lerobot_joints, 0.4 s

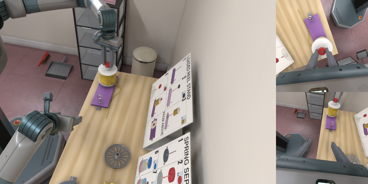R joints 31 52 -13 130 -84 89 -23, 469 -213 942, 12 66 -74, 98 -18 0, 81. L joints 89 32 -80 102 -89 99 -44, 602 137 944, 0 0 -100, -92 40 0, 31. Torso joints 638. Base. Camera 667 -726 1668, 9 68 -73, 99 -2 10
{"right_j1.pos": 31.0, "right_j2.pos": 52.4, "right_j3.pos": -13.3, "right_j4.pos": 130.2, "right_j5.pos": -84.2, "right_j6.pos": 88.5, "right_j7.pos": -22.9, "right_grip.pos": 63, "left_j1.pos": 89.0, "left_j2.pos": 31.9, "left_j3.pos": -80.4, "left_j4.pos": 101.5, "left_j5.pos": -89.3, "left_j6.pos": 98.8, "left_j7.pos": -44.1, "left_grip.pos": 24, "t1.pos": 637.7, "forward.pos": 0.0, "left.pos": 0.0, "turn_left.pos": 0.0}

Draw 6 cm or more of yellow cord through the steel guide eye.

{"right_j1.pos": 31.0, "right_j2.pos": 52.4, "right_j3.pos": -13.3, "right_j4.pos": 130.2, "right_j5.pos": -84.2, "right_j6.pos": 88.6, "right_j7.pos": -22.9, "right_grip.pos": 63, "left_j1.pos": 88.5, "left_j2.pos": 31.6, "left_j3.pos": -79.8, "left_j4.pos": 101.3, "left_j5.pos": -89.5, "left_j6.pos": 99.2, "left_j7.pos": -91.8, "left_grip.pos": 0, "t1.pos": 637.7, "forward.pos": -0.1, "left.pos": 0.1, "turn_left.pos": 0.0}
